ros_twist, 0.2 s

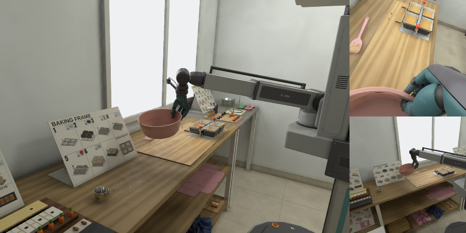R 614 488 244, 23 44 -87, 1 -89 -45, 0, tips 16 46 121, 22 60 122, 4 62 122, -13 58 118, -27 62 108. Base. Camera -222 1418 570, 64 -72 -25, -74 -67 4

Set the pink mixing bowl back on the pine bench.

twist: {linear: {x: -0.064, y: 0.209, z: -0.001}, angular: {x: 0.17, y: 0.00, z: -0.05}}
gripper: {position: 0.000}
thumb: {thumb_x: 0.000, thumb_y: 0.000, thumb_z: 0.000}
index: {index_x: 0.000, index_y: 0.000, index_z: 0.000}
middle: {middle_x: 0.000, middle_y: 0.000, middle_z: 0.000}
ring: {ring_x: 0.000, ring_y: 0.000, ring_z: 0.000}
little: {little_x: 0.000, little_y: 0.000, little_z: 0.000}
cmd_vel: {linear: {x: 0.000, y: 0.000}, angular: {z: 0.00}}
